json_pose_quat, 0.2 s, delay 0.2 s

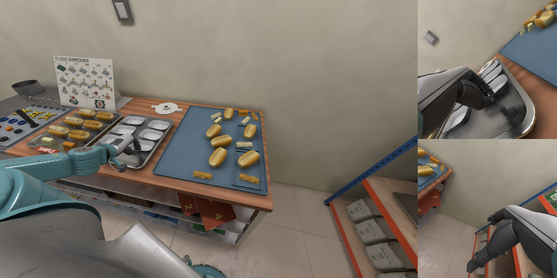R 482 -299 271, 0 0 -100, 100 0 0, 96, tips 15 -12 123, 21 106 124, 4 106 125. L 342 528 31, 34 15 -93, -85 -38 -37, 0, tips 16 -39 125, 21 -53 125, 4 -54 125. Base. Head 32 44. Camera 159 43 494, 61 38 -69, 52 -85 0
{"right": {"position": [0.482, -0.299, 0.271], "rotation": [0.000, 0.707, 0.707, 0.000], "gripper": 0.096, "thumb": [0.015, -0.012, 0.123], "index": [0.021, 0.106, 0.124], "middle": [0.004, 0.106, 0.125]}, "left": {"position": [0.342, 0.528, 0.031], "rotation": [0.160, -0.824, 0.534, -0.104], "gripper": 0.000, "thumb": [0.016, -0.039, 0.125], "index": [0.021, -0.053, 0.125], "middle": [0.004, -0.054, 0.125]}, "base": [0.000, 0.000, 0.000], "head": [0.550, 0.768]}

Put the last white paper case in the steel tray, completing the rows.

{"left": {"position": [0.342, 0.528, 0.024], "rotation": [0.159, -0.824, 0.534, -0.104], "gripper": 0.003, "thumb": [0.015, -0.038, 0.125], "index": [0.022, -0.054, 0.125], "middle": [0.004, -0.056, 0.125]}, "head": [0.547, 0.769]}
